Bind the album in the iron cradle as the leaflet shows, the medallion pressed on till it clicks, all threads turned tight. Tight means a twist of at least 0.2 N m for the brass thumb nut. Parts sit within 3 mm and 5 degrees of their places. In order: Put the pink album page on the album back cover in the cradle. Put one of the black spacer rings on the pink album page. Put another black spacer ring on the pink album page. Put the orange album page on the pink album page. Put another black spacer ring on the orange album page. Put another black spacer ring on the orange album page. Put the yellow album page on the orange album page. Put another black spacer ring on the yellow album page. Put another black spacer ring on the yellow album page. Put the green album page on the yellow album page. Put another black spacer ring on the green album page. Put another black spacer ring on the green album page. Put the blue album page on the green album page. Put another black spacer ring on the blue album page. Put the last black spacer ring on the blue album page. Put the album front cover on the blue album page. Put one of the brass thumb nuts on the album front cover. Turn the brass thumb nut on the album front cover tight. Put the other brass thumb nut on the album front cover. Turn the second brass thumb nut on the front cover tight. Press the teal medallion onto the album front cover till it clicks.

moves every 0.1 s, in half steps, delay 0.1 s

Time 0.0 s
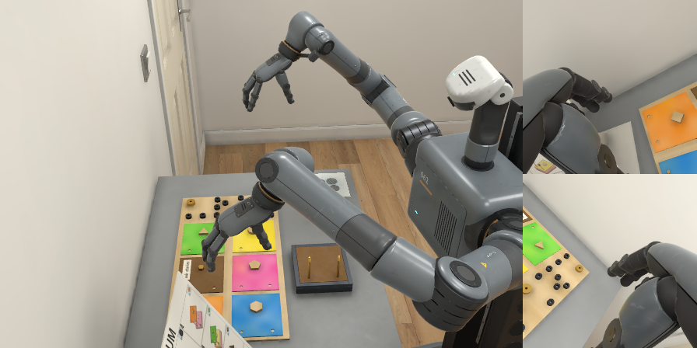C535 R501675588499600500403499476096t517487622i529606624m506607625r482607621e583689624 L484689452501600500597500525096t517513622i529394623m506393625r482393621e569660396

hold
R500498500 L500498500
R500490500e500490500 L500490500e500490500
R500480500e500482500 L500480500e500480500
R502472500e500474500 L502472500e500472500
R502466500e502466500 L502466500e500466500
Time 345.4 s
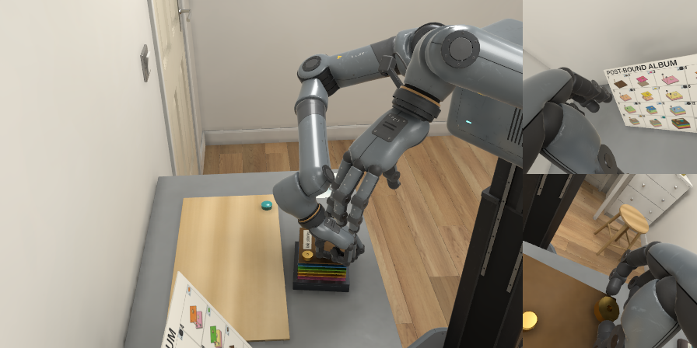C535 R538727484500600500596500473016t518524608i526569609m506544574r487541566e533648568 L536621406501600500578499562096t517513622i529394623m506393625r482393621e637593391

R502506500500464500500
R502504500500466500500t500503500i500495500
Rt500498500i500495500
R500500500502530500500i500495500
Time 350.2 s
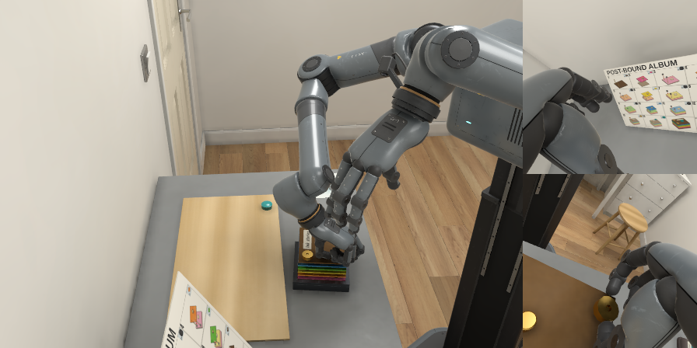C535 R538727484500600500596500473017t517523608i526569609m506544575r487541566e533649568 L536621406501600500578499562096t517513622i529394623m506393625r482393621e637593391

hold
hold
R502502500500480500500t500503500i500497500
R502504500500464500500t500505500i500495500
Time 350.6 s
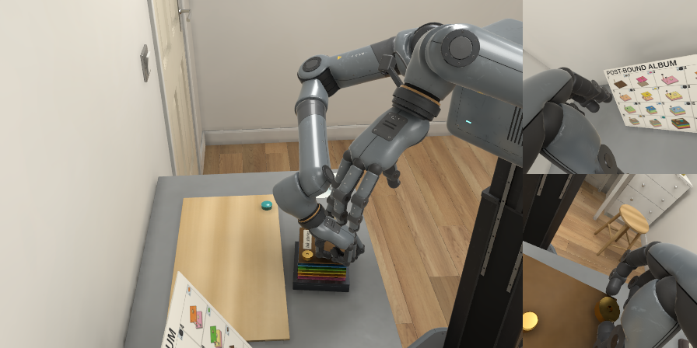C535 R538727485500600500597500475017t517523608i526569609m506544575r487541566e533649566 L536621406501600500578500562096t517513622i529394623m506393625r482393621e637593391

R502504500500466500500
Rt500499500i500495500
R500500500500530500500i500495500
R498500500500576502500i500495500
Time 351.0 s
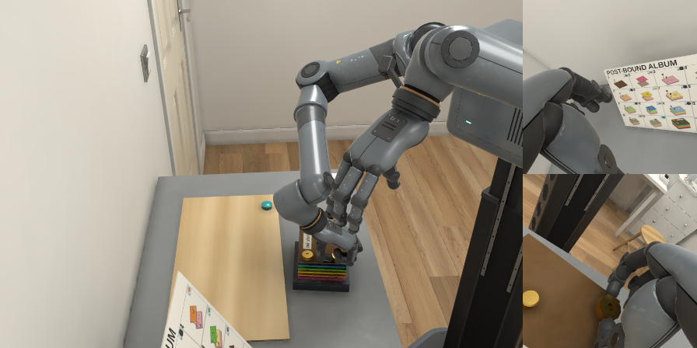C535 R538728484500600500600500494011t518526608i526564609m506544575r487541566e532650563 L536621406501600500578499562096t517513622i529394623m506393625r482393621e637593391

R494500504502604502500t500503499i500498499m500500499e524472581
R494500506500614500500t501507498i500496497m500500497r500500497
R494502506500612500500t502511496i500493495
R496500504500602500500t502509497m500500497e546492573
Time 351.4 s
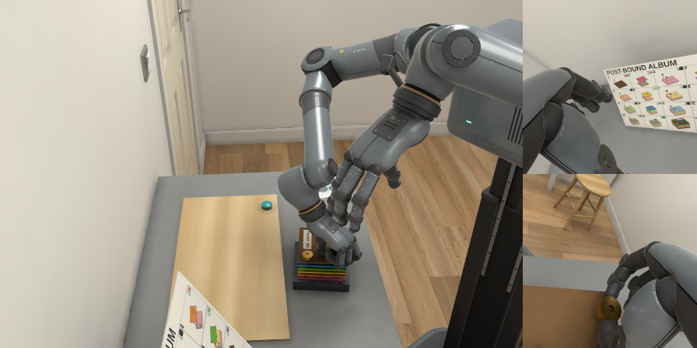C535 R537728485499600501566501425010t517527607i525563609m506544573r487541565e538644581 L536621406501600500578499562096t517513622i529394623m506393625r482393621e637593391

R500498504498596500500t502509497i499491496m500500497r500500497e570534568
R500498504498592500500m500500497e588562561
R502498504498590500500m500500497r500500497
R502498502498594502500m500500497r500500497e625604526
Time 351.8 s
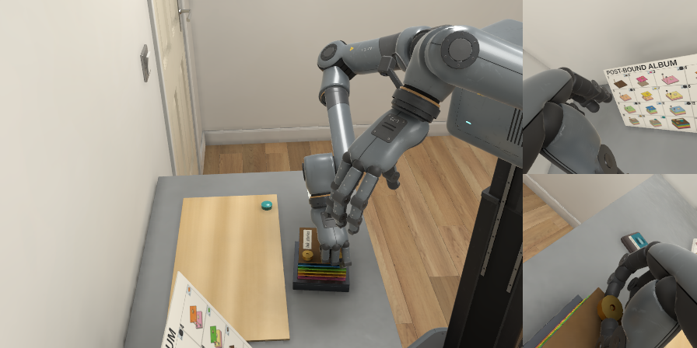C535 R537728486501600501501501400009t516528607i525562609m506544569r487541562e555655593 L536621406501600500578499562096t517513622i529394623m506393625r482393621e637593391

R500496502498604502500
R500496504500614502500m500500497r500501497
R502498504500618502500
R502498504500620502500e631588408
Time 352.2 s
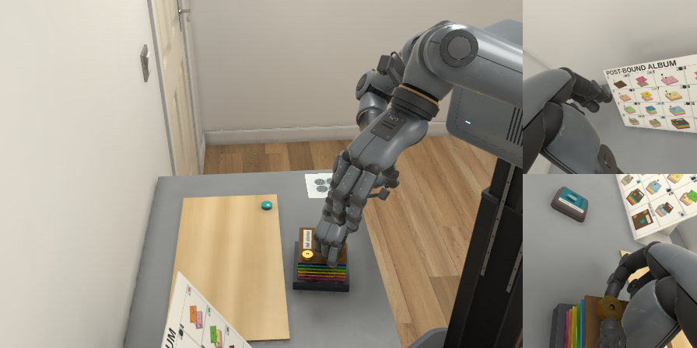C535 R537729487501600500439501421009t516528607i525562609m506544567r487541559e579674592 L535621406501600500578499562096t517513622i529394623m506393625r482393621e637593391

R502498504502622502500t503508497m500501498r500501499
R504498502502618502500e579554380
R506498500502606500500e525536397
R506498500502576500500e488520432
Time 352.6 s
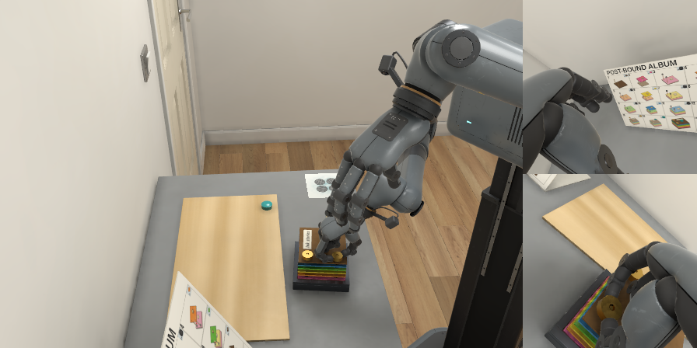C535 R538729488500600500400501507009t516528608i525563609m506545564r487542557e603691565 L536621406501600500578499562096t517513622i529394623m506393625r482393621e637593391

R502498500502536502500
hold
R502498500500502500500t503507497i499492496r500501499
Ri499491496
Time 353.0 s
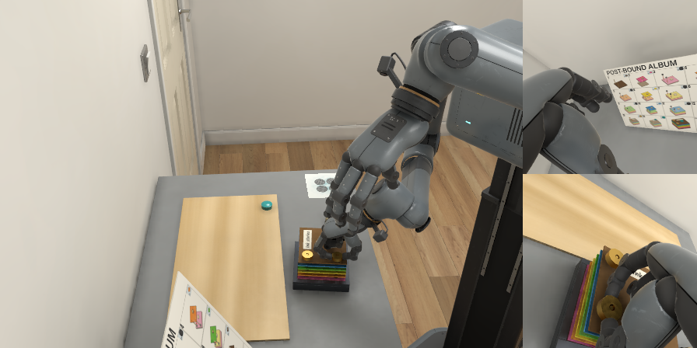C535 R539729488500600500405500532009t516528608i525563609m506545564r486542557e601693561 L536621406501600500578499562096t517513622i529394623m506393625r482393621e637593391

Rt501504499i499496498
R500498500500498500500t499500500i500499500r500499501
R500496500500474500500t499499500i500501500r500499501
R498494500500440500500t500498500i500501500e470480571
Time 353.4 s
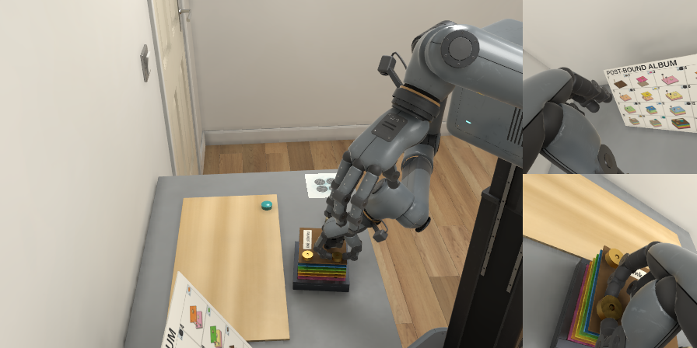C535 R539728488500600500404500529010t516527608i525563609m506545564r486543556e600692563 L536621406501600500578499562096t517513622i529394623m506393625r482393621e637593391

R496494500498414500500t500497499i500502499
R494496500498398500500t500496500i500503500
R496496500498392500500t500496500i500504500e419432606
R498498498498392500500t500498500i500503500m500500501
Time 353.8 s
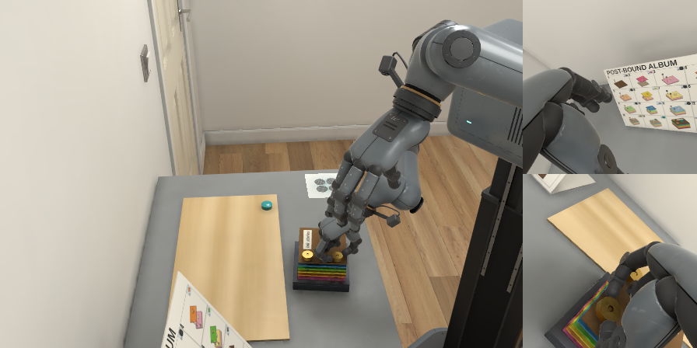C535 R537728488500600501407500463015t516524608i526566609m506545564r487542557e587682585 L536621406501600500578500562096t517513622i529394623m506393625r482393621e637593391

R498498496498392500500t501500500m500499505r500499505
R498498492498390500500t501501500m500500506
R500500494498396498500m500500506r500499505
R500500496498406498500m500500506r500499505
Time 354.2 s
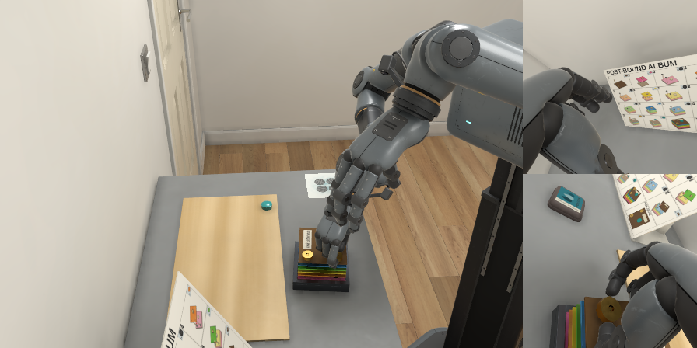C535 R537727486499600501463501407017t517523608i526569609m506544569r487541561e561660595 L536621406501600500578500562096t517513622i529394623m506393625r482393621e637593391

R498500498498412498500m500499505r500499505
R496498500500416500500
R496498498500418500500
R500498496500412498500m500500501
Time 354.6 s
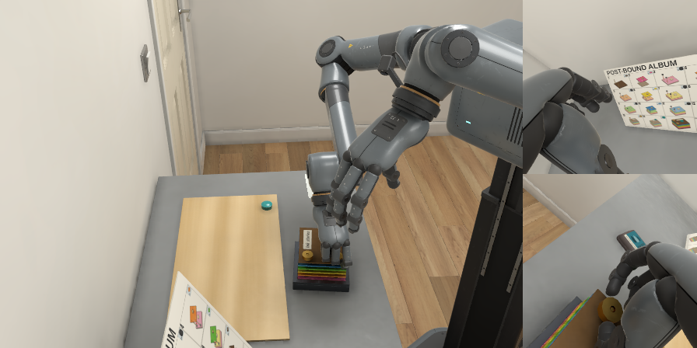C535 R537727486499600501528501404016t517523608i526569609m506544574r487540566e541642586 L536621406501600500578500562096t517513622i529394623m506393625r482393621e637593391

R504496496498400498500
R506496494498398498500
R504498494500406498500
R504500496500434498500
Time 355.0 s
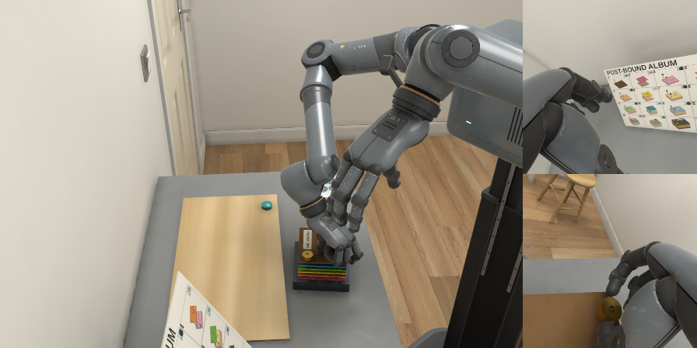C535 R537727485499600499584501446016t517523608i526569609m506544575r487540567e534646573 L536621406501600500578500562096t517513622i529394623m506393625r482393621e637593391

R502500498500468498500
hold
hold
hold
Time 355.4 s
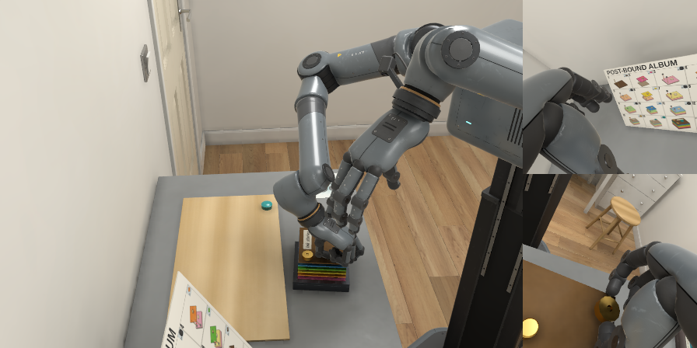C535 R538727484500600499594500466016t517523608i526569609m506544575r487540567e533647569 L536621406501600500578499562096t517513622i529394623m506393625r482393621e637593391

hold
R500502498t501503500i500497500
R500504498502502500500t501505500i500495500
hold
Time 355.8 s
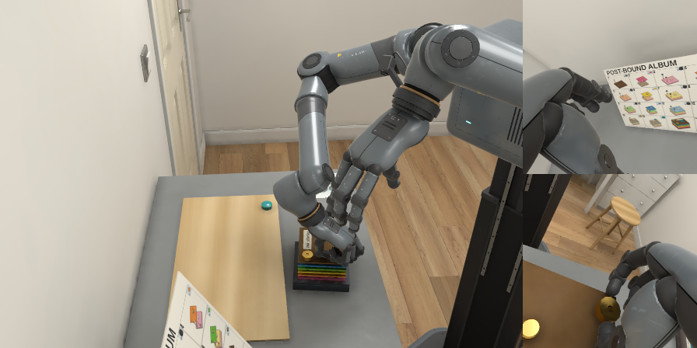C535 R538728484500600500594500465015t517524608i526567609m506544575r487540567e533647569 L536621406501600500578499562096t517513622i529394623m506393625r482393621e637593391

R500500502500508500500t500499500i500495500
R500500502500538500500i500499500
R498502502500570502500t501502498i500497498m500500499r500500499
R498502504500584502500t501507498i500494497m500500497r500500497
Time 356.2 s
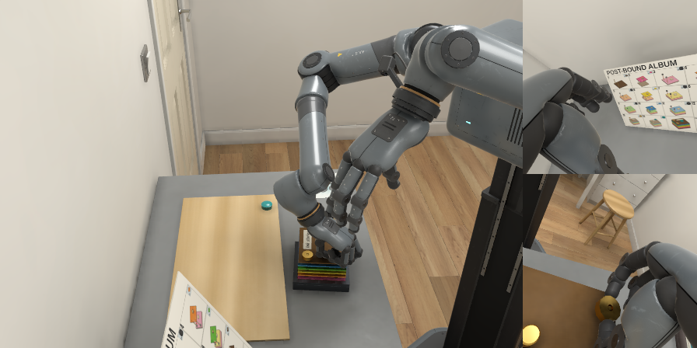C535 R537728484500600501585500447013t517524608i525564609m506544575r487540567e535646575 L536621406501600500578499562096t517513622i529394623m506393625r482393621e637593391

R498500506500590500500t501510497i499493496
R496500504500588500500m500500497r500500497
R498500502500588500500t502509498i499492497m500500497r500500497e548510557
R500498502498586500500m500500497r500500497e570546558
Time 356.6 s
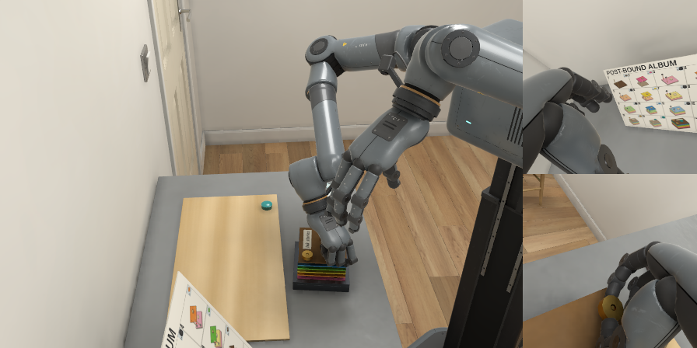C535 R536728486500600502535502406008t516528607i525562608m506544572r487540563e542643587 L536621406501600500578499562096t517513622i529394623m506393625r482393621e637593391

R502498502498582500500m500500497r500500497
R500498502498558502500t503508497m500500497r500500497
R500498500498526502500
Rt503507497m500500497r500501497
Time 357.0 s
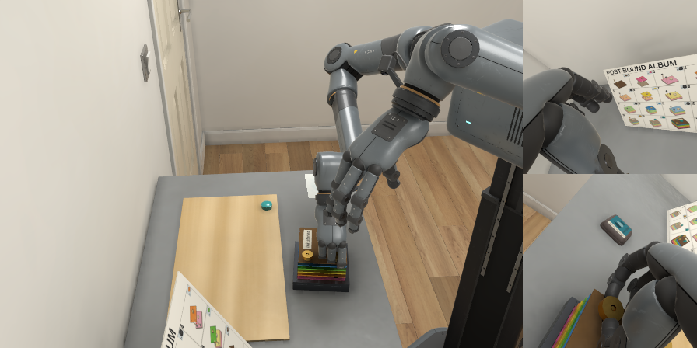C535 R537728486500600500487500401008t515529607i525562609m506544568r487540559e554653594 L536621406501600500578499562096t517513622i529394623m506393625r482393621e637593391

Rt504507497m500500497
R500498500t504508497
Rm500501498r500501499
Rt502505498i500495498
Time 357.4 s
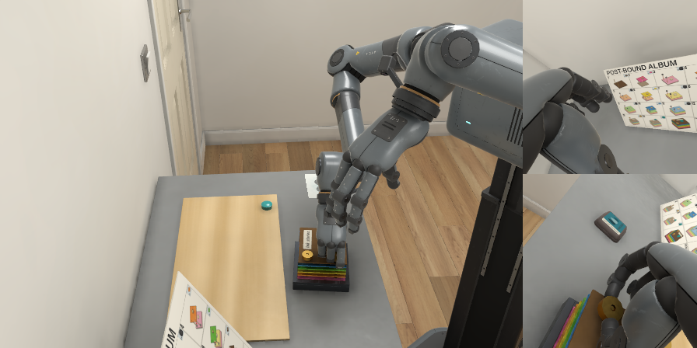C535 R537728486500600500486500401008t516528607i525562609m506544565r487541557e555653594 L536621406501600500578499562096t517513622i529394623m506393625r482393621e637593391

Rt500501500i500499500m500500501r500500501
R500498500500498500500t500499500i500501500r500499501
R500496500500496500500t500498500i500501500
R500496500500496500500t500497500i500502499
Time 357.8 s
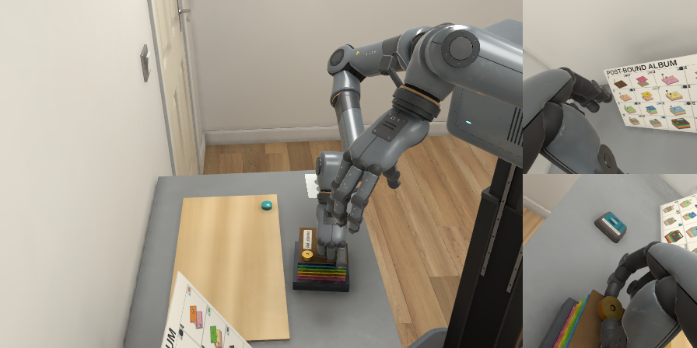C535 R537728486500600500488500401010t515527608i525564610m506544565r487541558e554653594 L536621406501600500578500562096t517513622i529394623m506393625r482393621e637593391

R500496500t500497500i500502499
R502496500500484500500t500495500i500504499
R502498498500452500500t501498500i501504500m500500502r500500502
R500502498500428500500m500500506r500499505e429438458
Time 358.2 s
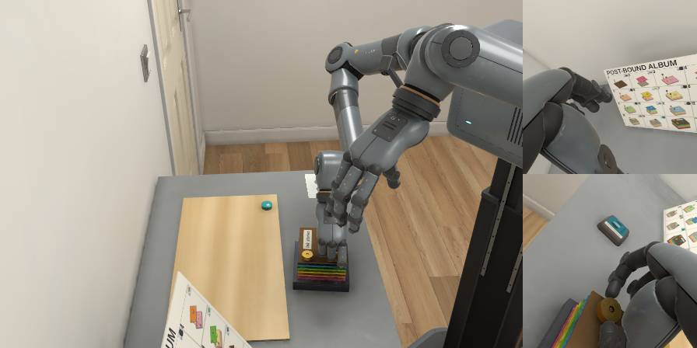C535 R537727486500600500499500400016t515523608i526567608m506544565r487541558e548647592 L536621406501600500578500562096t517513622i529394623m506393625r482393621e637593391

R496502498502420500500t501501500m500500506r500499506
R500500496500430500500t501501500m500500506r500499506
R504498496498460498500m500500504r500500504
Rm500500503
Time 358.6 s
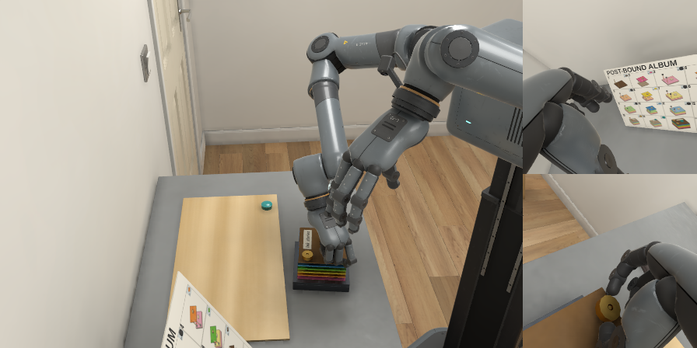C535 R536727485499600500548500413016t516523608i526569609m506544572r487540564e539641584 L535621406501600500578499562096t517513622i529394623m506393625r482393621e637593391

Rr500500502
Rr500500501
hold
Rt501502500i500499501
